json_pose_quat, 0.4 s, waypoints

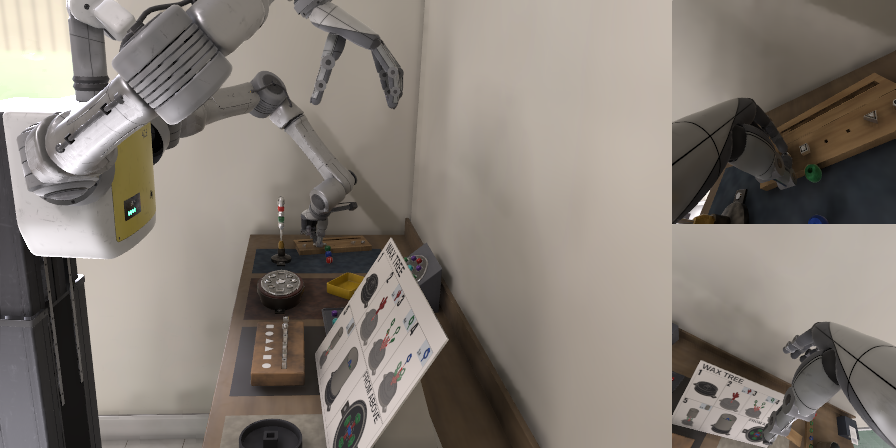R 557 -153 1358, 0 0 -100, 100 0 0, 104, tips 9 -10 133, 25 112 135, 7 113 135, -11 113 131. L 432 618 827, -4 11 -99, 43 -90 -12, 0, tips 18 -39 122, 19 -62 123, 7 -47 76, -11 -43 68. Base. Camera 585 -1156 1468, -5 95 -31, 100 6 2
{"right": {"position": [0.557, -0.153, 1.358], "rotation": [0.000, 0.707, 0.707, -0.001], "gripper": 0.104, "thumb": [0.009, -0.010, 0.133], "index": [0.025, 0.112, 0.135], "middle": [0.007, 0.113, 0.135], "ring": [-0.011, 0.113, 0.131]}, "left": {"position": [0.432, 0.618, 0.827], "rotation": [0.060, -0.973, -0.221, 0.007], "gripper": 0.000, "thumb": [0.018, -0.039, 0.122], "index": [0.019, -0.062, 0.123], "middle": [0.007, -0.047, 0.076], "ring": [-0.011, -0.043, 0.068]}, "base": [0.000, 0.000, 0.000]}

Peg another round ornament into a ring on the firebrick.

{"left": {"position": [0.433, 0.613, 0.859], "rotation": [0.060, -0.974, -0.216, 0.007], "thumb": [0.018, -0.041, 0.121], "index": [0.019, -0.061, 0.122], "middle": [0.006, -0.047, 0.076], "ring": [-0.011, -0.043, 0.067]}}
